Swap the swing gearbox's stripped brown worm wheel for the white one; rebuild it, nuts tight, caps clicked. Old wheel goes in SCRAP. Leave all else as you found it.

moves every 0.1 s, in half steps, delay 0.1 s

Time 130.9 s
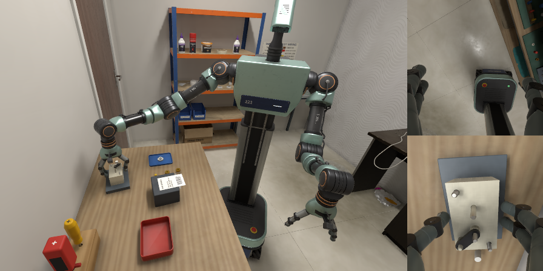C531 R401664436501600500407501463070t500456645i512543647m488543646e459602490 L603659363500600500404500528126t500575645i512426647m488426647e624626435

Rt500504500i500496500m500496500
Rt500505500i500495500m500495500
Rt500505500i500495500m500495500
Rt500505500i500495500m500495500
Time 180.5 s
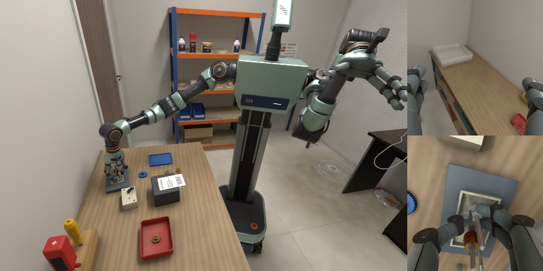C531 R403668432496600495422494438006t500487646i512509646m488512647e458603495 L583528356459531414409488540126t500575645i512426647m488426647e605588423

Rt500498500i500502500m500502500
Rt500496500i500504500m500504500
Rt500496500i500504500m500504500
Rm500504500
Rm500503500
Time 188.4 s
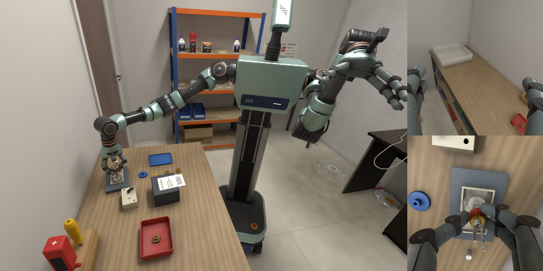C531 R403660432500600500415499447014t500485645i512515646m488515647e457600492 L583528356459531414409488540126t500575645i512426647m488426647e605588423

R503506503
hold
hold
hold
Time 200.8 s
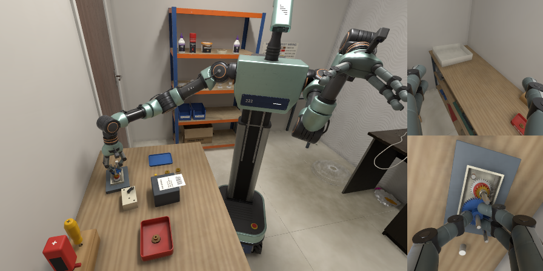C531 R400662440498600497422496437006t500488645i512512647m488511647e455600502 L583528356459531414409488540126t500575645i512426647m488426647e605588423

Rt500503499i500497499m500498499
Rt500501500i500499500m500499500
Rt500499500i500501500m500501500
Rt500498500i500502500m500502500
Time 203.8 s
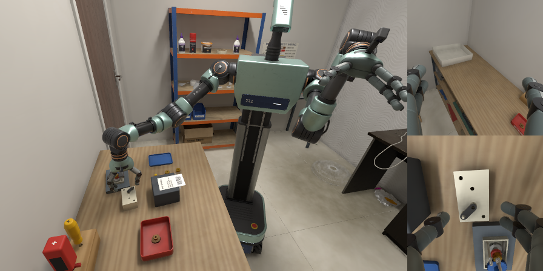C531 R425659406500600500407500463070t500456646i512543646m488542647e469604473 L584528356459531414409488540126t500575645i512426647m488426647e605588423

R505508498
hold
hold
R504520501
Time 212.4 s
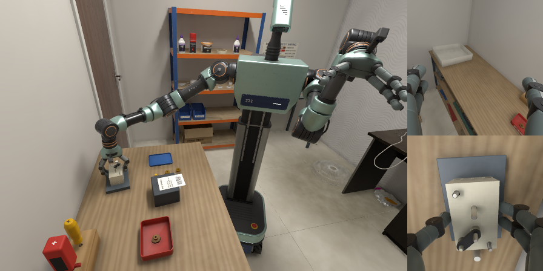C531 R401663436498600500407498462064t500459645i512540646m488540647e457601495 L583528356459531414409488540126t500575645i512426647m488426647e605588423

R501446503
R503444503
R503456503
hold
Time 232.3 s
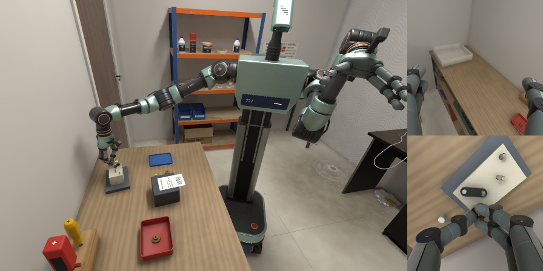C531 R394654444500600499451499413000t500493645i512506645m488506645e453595498 L584528356459531414409488540126t500575645i512426647m488426647e605588423

R506508502501618498500i500498500m500502500
R506508502501616498500i500500501
R506508500501618498500t500499499i500502501m500501501
R504508499501618498500
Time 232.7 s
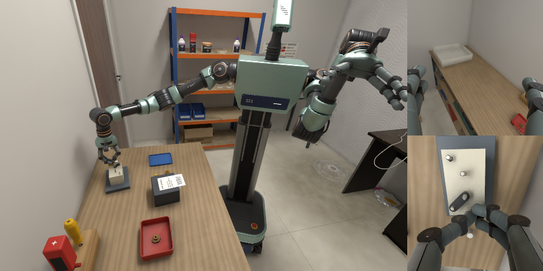C531 R394655444500600499402500479000t500493645i512504645m488507645e453595498 L584528357459531414409488540126t500575645i512426647m488426647e605588423

R503508499503618499500t500499500i500503501m500498501
R503508499503620499500i500506502m500498502
R503508499500626500500i500509503m500498503
R503508499500622500500t500501500i500510503m500499503
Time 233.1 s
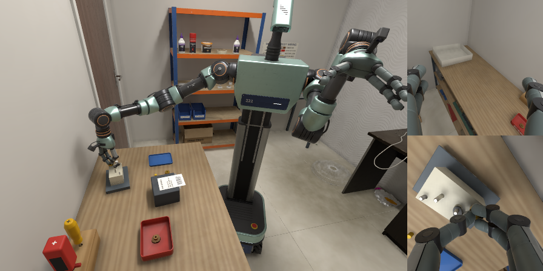C531 R394655443500600500421500561000t500492645i512505645m488505645e453595496 L584528356459531414409488540126t500575645i512426647m488426647e605588423

R503506499500622500500i500510503m500501503
R501500498498620499500t500502500i500507503m500504503
R500494500498598499500
R504494501500514500500
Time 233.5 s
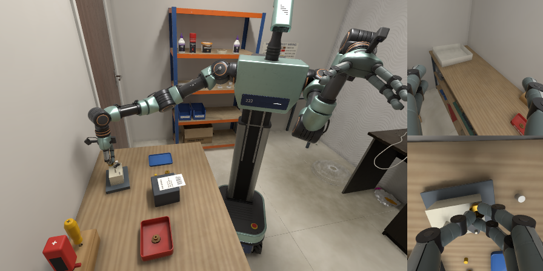C531 R393654442500600500495500600000t500493645i512513648m488506648e453594495 L584528356459531414409488540126t500575645i512426647m488426647e605588423

R506494502500428500500i500489496m500502497
R508496503500384500500t500499500i500489496m500506498
R509496505500376500500m500500497
R508496507500378500500
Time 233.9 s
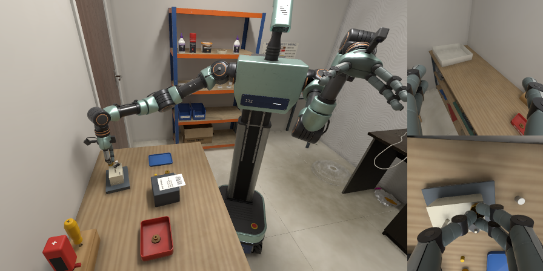C531 R394654442500600500448500585000t500493645i512505645m488509646e453595496 L583528356459531414409488540126t500575645i512426647m488426647e605588423

R506496508500378500500m500497500
R504496506498376499500
R504498506498380499500
R502496507499382502500
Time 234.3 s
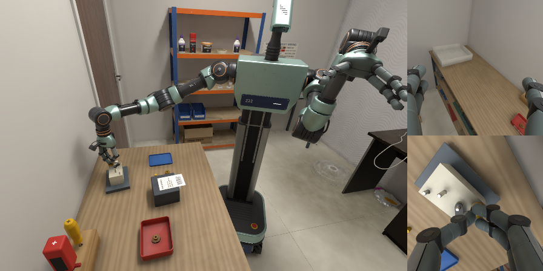C531 R394653443501600500401501515000t500492645i512504645m488507646e453595498 L583528356459531414409488540126t500575645i512426647m488426647e605588423

R502496507499382502500
R502496507500382500500
R502498507500384500500
R500498506500382500500
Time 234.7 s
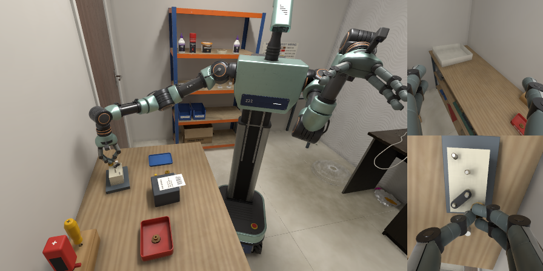C531 R394653444500600500423500436000t500492645i512504645m488507646e452594499 L583528356459531414409488540126t500575645i512426647m488426647e605588423

R499498504500380500500
R499498504500382500500
R499496502500384500500
R499496502500382500500
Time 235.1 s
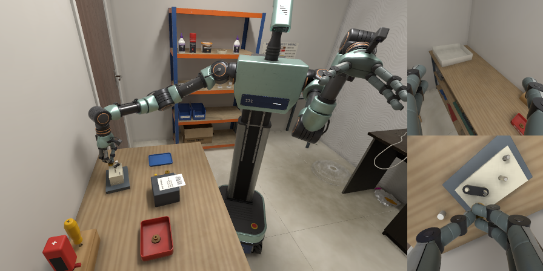C531 R393654445500600500497500400000t500492645i512504645m488507646e452594498 L583528356459531414409488540126t500575645i512426647m488426647e605588423

R500496500500380500500
R498498499499382502500
R498496499499382502500
R500496500500382500500
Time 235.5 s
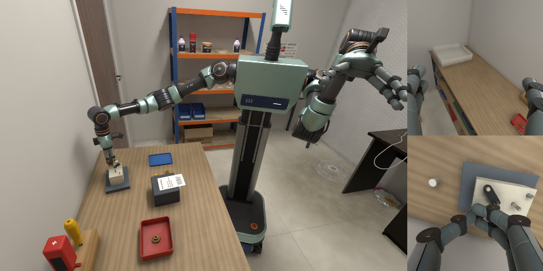C531 R392654444500600500573500432000t500492645i512504645m488507646e452594497 L583528356459531414409488540126t500575645i512426647m488426647e605588423

R503496499500382500500
R503498497500382500500
R503498497499382502500
R505498498499396502500
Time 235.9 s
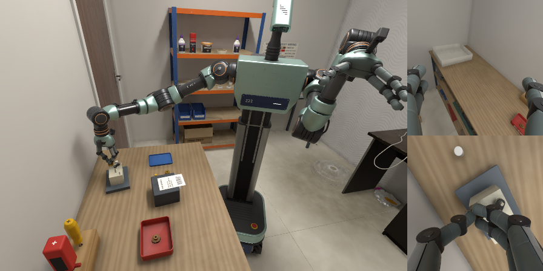C531 R392653443501600500600499510000t500492645i512504645m488507646e453594495 L583528356459531414409488540126t500575645i512426647m488426647e605588423

R504498501500438500500
hold
hold
R503506503500550500500
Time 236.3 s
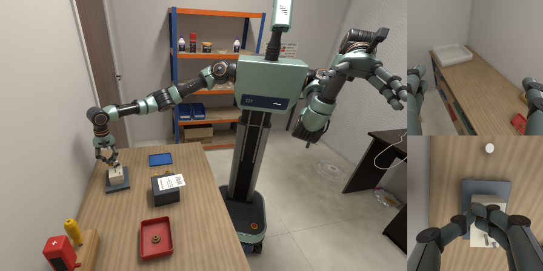C531 R392654443501600500589499546000t500492645i512504645m488507646e453594494 L583528356459531414409488540126t500575645i512426647m488426647e605588423

R502514505500598500500
R504510506499618502500
R504508508500618500500
R502508507500616500500t500501499
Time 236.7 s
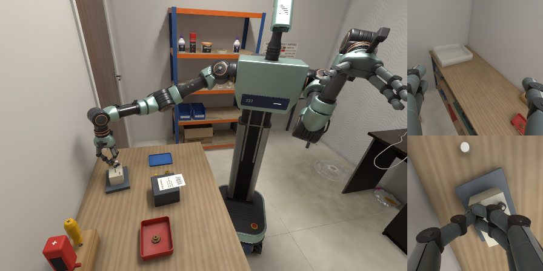C531 R392655443500600500598500482000t500492645i512504645m488506645e453594495 L584528357459530414409488540126t500575645i512426647m488426647e605588423

R504508508501618498500m500501502
R504508506501618498500t500502499m500502502
R506508506501618498500m500502503
R506508506502620501500t500503500m500503504
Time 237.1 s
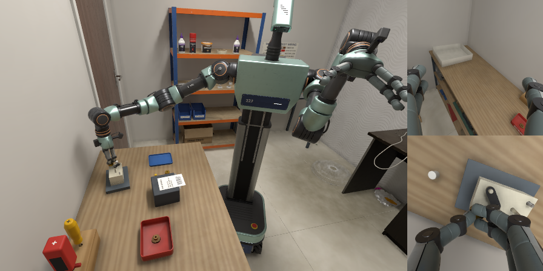C531 R393655444500600499552499415000t500492645i512504644m488505645e453594497 L584528356459531414409488540126t500575645i512426647m488426647e605588423

R506508506503618499500
R509510505501618498500
R509510505501620498500
R509512503501620498500t500500499m500502499
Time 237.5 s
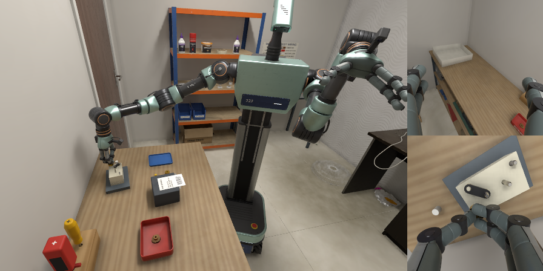C531 R393654444499600499470499405000t500493645i512504645m488505646e453595498 L584528356459531414409488540126t500575645i512426647m488426647e605588423

R508512501501618498500m500503498
R508510501501620498500m500503497
R506508500499616497500
R507508498499618497500m500501500
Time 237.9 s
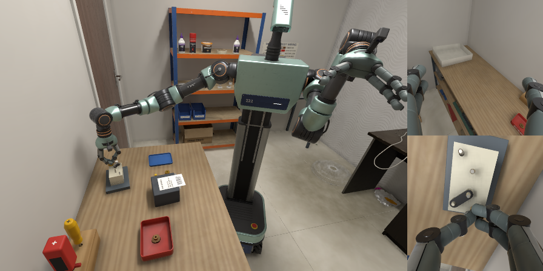C531 R394655444499600500409499459000t500493644i512503644m488508644e453595498 L584528356459531414409488540126t500575645i512426647m488426647e605588423

R505506498501618498500t500499501m500499502
R503506497501618498500t500498502m500498502
R501506496500624500500m500497502
R501508496500624500500t500498502m500497503
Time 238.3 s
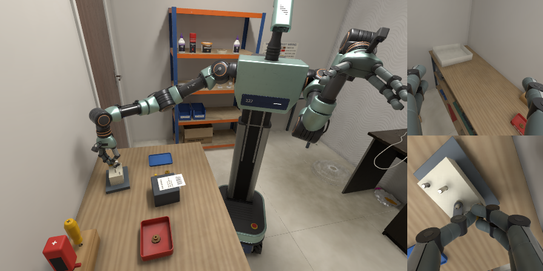C531 R394655443500600500409500542000t500492645i512503644m488507644e453595496 L584528356459531414409488540126t500575645i512426647m488426647e605588423

R501508496500622500500
R501506496500624500500
R501500496498622499500t500502498m500502499
R501494498498600499500t500504496m500504498
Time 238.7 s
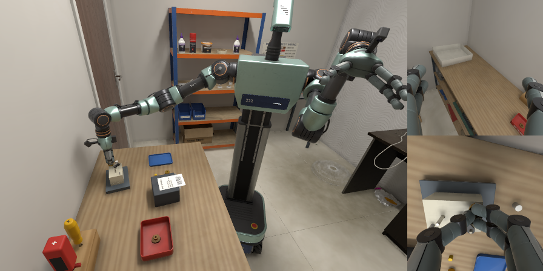C531 R393654443500600501474499596000t500491646i512503644m488504646e453595495 L584528357459530414409488540126t500575645i512426647m488426647e605588423

R503492499500514500500t500503497m500505497
R506490502500428500500t500501500m500502500
R509492505500384500500t500499501m500499501
R508494507500376500500
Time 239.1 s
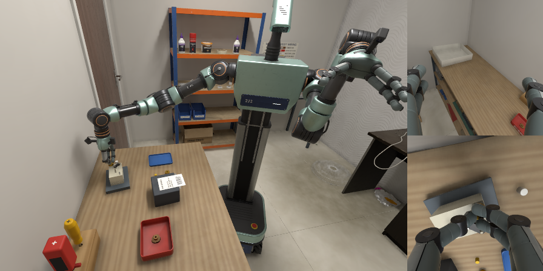C531 R394654442500600500468500595000t500493644i512504644m488509644e453595496 L583528356459531414409488540126t500575645i512426647m488426647e605588422

R506498506498378499500
R506498506498376499500
R504498506499376502500
R504496506499382502500
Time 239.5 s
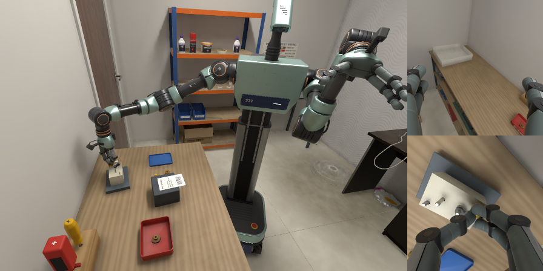C531 R394654443500600500406500535000t500492645i512504644m488507645e453595498 L583528356459531414409488540126t500575645i512426647m488426647e605588423

R504496508500384500500
R502496507500384500500
R502498507500384500500
R500498506500384500500
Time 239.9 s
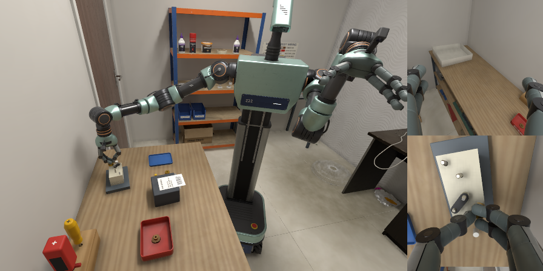C531 R394654444500600500412500453000t500492645i512504644m488506645e452595499 L583528356459531414409488540126t500575645i512426647m488426647e605588423

R500498506500384500500
R499496504500384500500
R499496504500384500500
R499496502500382500500
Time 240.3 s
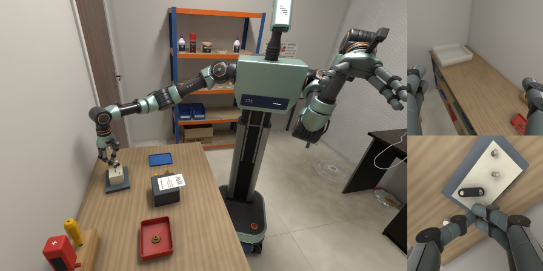C531 R393654444500600500476500403000t500492645i512504644m488506645e452594498 L583528356459531414409488540126t500575645i512426647m488426647e605588423

R499498502500382500500
R499498502500382500500
R500498500500382500500
R499496497499382502500
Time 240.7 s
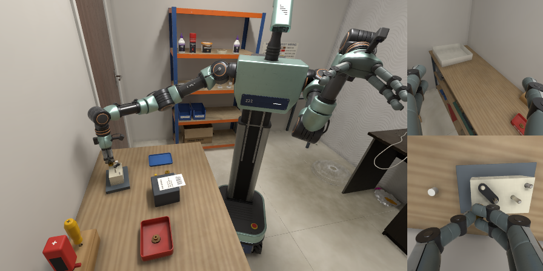C531 R393654444501600500558500418000t500492645i512504644m488506645e453594497 L583528356459531414409488540126t500575645i512426647m488426647e605588423

R501496498499382502500
R501496498500382500500
R503498499500382500500
R505498498500384500500
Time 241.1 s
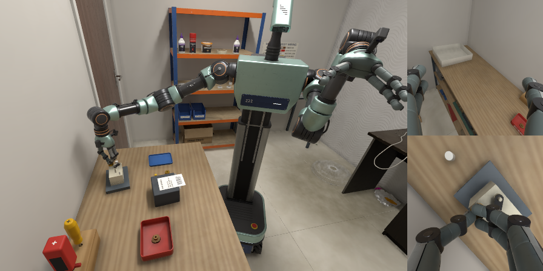C531 R392654443501600500599500489000t500492645i512504644m488506645e453594495 L583528356459531414409488540126t500575645i512426647m488426647e605588423

R504498499500396500500
R504498499500440500500
R504498501
hold
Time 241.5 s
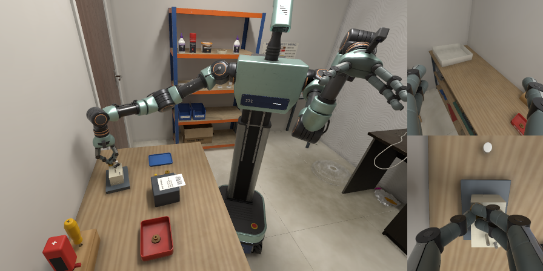C531 R392654443501600500589499546000t500492645i512504644m488506645e453594494 L583528356459531414409488540126t500575645i512426647m488426647e605588423

R503496503499500502500
hold
hold
R501504503498550499500
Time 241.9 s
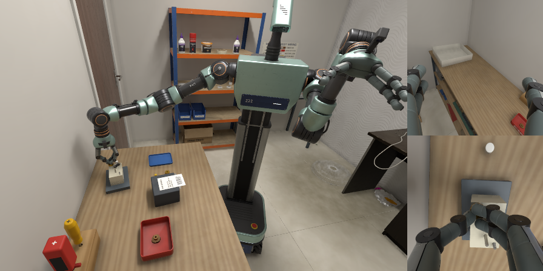C531 R392654443500600500589500546000t500492645i512504644m488506645e453594495 L583528356459531414409488540126t500575645i512426647m488426647e605588423

R501512504498598499500
R504510508500616500500
R504508508500620500500m500500501
R504508508501618498500t500501500m500500502
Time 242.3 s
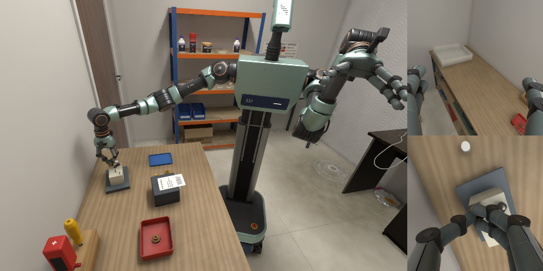C531 R392655443500600500598500482000t500492645i512503644m488506644e453594495 L584528357459530414409488540126t500575645i512426647m488426647e605588423

R504508508501618498500m500500503
R506508508501616498500t500502500m500501504
R506508506503616499500t500503500m500502504
R506510506503618499500m500504503
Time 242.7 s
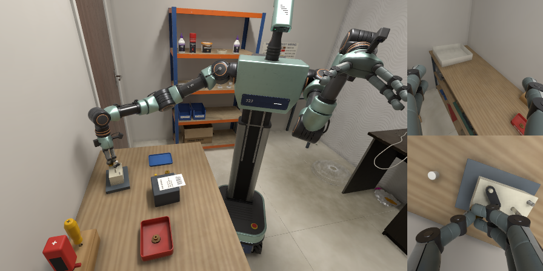C531 R393655444500600499553499415000t500492645i512503644m488505646e453594497 L584528356459531414409488540126t500575645i512426647m488426647e605588423

R506510506501620498500t500504498m500505502
R509512505501620498500
R509510503501620498500
R508510501501620498500
